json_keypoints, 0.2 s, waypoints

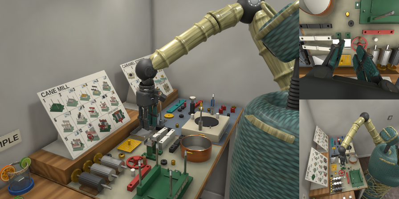R 530 194 176, 0 -1 -100, -18 98 -1, 34. Base. Camera -284 712 632, 79 -51 -34, -55 -83 -3
{"arm": {"points": [530.5, 194.8, 295.9, 534.9, 167.3, 176.0, 525.0, 220.8, 175.7]}, "base": [0.0, 0.0, 0.000]}

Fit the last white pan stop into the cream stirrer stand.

{"arm": {"points": [514.0, 240.5, 291.9, 518.4, 213.9, 171.8, 508.6, 267.4, 172.0]}, "base": [0.1, 0.0, 0.000]}
